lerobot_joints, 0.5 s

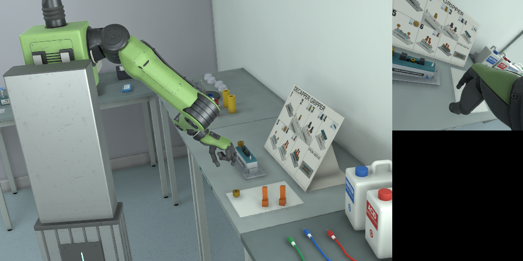R joints -39 46 115 -93 128, 189 -473 97, 2 -11 -99, -22 -97 10, 25, tips 15 19 124, 15 75 126, 7 43 74, -10 40 66. Torso joints 908. Base. Camera -1556 -481 979, 92 5 -39, 2 -99 -10
{"j1.pos": -39.2, "j2.pos": 46.2, "j3.pos": 115.1, "j4.pos": -93.3, "j5.pos": 128.0, "grip.pos": 26, "thumb_x.pos": 14.9, "thumb_y.pos": 19.1, "thumb_z.pos": 124.2, "index_x.pos": 15.0, "index_y.pos": 74.5, "index_z.pos": 125.6, "middle_x.pos": 6.7, "middle_y.pos": 43.5, "middle_z.pos": 74.2, "ring_x.pos": -10.1, "ring_y.pos": 40.3, "ring_z.pos": 66.2, "t1.pos": 908.2, "forward.pos": 0.0, "left.pos": 0.0, "turn_left.pos": 0.0}

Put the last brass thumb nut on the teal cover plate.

{"j1.pos": -47.3, "j2.pos": 47.5, "j3.pos": 118.0, "j4.pos": -89.0, "j5.pos": 131.0, "grip.pos": 26, "thumb_x.pos": 15.0, "thumb_y.pos": 18.7, "thumb_z.pos": 125.0, "index_x.pos": 15.0, "index_y.pos": 74.6, "index_z.pos": 125.5, "middle_x.pos": 6.6, "middle_y.pos": 43.5, "middle_z.pos": 74.3, "ring_x.pos": -10.1, "ring_y.pos": 40.3, "ring_z.pos": 66.3, "t1.pos": 908.2, "forward.pos": 0.0, "left.pos": 0.0, "turn_left.pos": 0.0}
